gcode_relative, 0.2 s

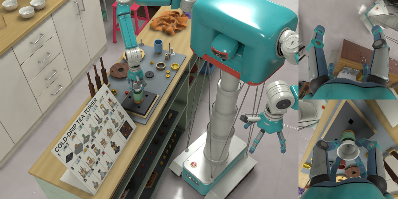R 377 -328 946, 0 0 -100, 29 -96 0, 48, tips 0 -30 123, 31 0 123, 0 31 123, -31 0 123. L 405 399 1213, 0 0 -100, 0 -100 0, 126, tips 0 73 123, 73 0 123, 0 -73 123, -73 0 123. Base. Camera 1105 620 2118, -44 -52 -73, -73 69 -5

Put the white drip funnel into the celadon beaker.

T1 G91 G1 X-1.3 Y0.7 Z-8.4 A0.0 B0.1 C-0.5 S33.1
